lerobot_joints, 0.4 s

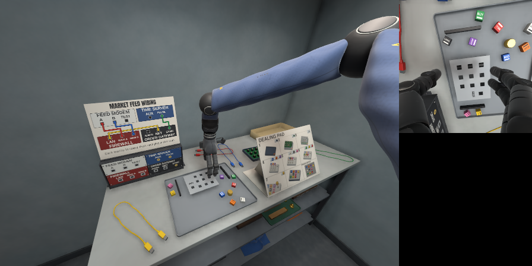R joints 121 14 -120 106 -62 23 -19, 715 26 100, 1 -1 -100, -95 -32 -1, 108, tips 0 -66 177, 15 64 178, -15 64 178. Torso joints 550. Base. Camera 147 8 594, 88 11 -46, 12 -99 0
{"j1.pos": 121.1, "j2.pos": 14.4, "j3.pos": -119.6, "j4.pos": 105.9, "j5.pos": -62.0, "j6.pos": 22.5, "j7.pos": -19.4, "grip.pos": 71, "thumb_x.pos": 0.0, "thumb_y.pos": -66.1, "thumb_z.pos": 176.9, "index_x.pos": 15.2, "index_y.pos": 63.9, "index_z.pos": 178.1, "middle_x.pos": -15.2, "middle_y.pos": 64.1, "middle_z.pos": 178.2, "t1.pos": 549.8, "forward.pos": 0.0, "left.pos": 0.0, "turn_left.pos": 0.0}

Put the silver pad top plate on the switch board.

{"j1.pos": 119.7, "j2.pos": 11.4, "j3.pos": -118.8, "j4.pos": 109.5, "j5.pos": -59.7, "j6.pos": 20.1, "j7.pos": -23.2, "grip.pos": 71, "thumb_x.pos": 0.0, "thumb_y.pos": -66.3, "thumb_z.pos": 176.9, "index_x.pos": 15.2, "index_y.pos": 64.2, "index_z.pos": 178.1, "middle_x.pos": -15.2, "middle_y.pos": 64.1, "middle_z.pos": 178.2, "t1.pos": 549.8, "forward.pos": 0.1, "left.pos": -0.1, "turn_left.pos": 0.0}
